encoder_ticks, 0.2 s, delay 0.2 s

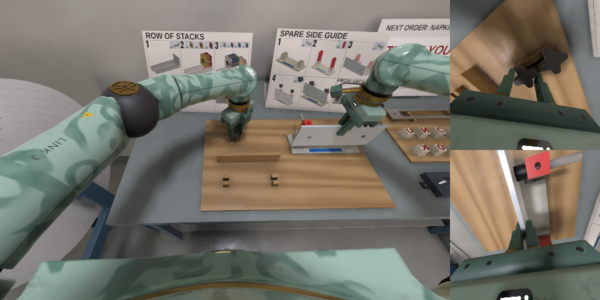R joints 101 65 -105 98 119 -94 -28, 471 -384 984, 0 1 -100, 100 -1 0, 8. L joints 87 -11 -102 43 119 -92 126, 539 -57 912, 0 1 -100, 69 -72 -1, 41. Torso joints 361. Base. Camera 130 -3 1386, 57 -2 -82, -3 -100 0
3192,2787,857,3160,3403,973,1725,8,3037,1921,884,2535,3400,1003,3481,41,361,0,0,2048

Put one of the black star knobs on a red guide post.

3190,2781,859,3150,3405,972,1722,0,3044,1926,886,2545,3404,997,3488,33,361,0,0,2048
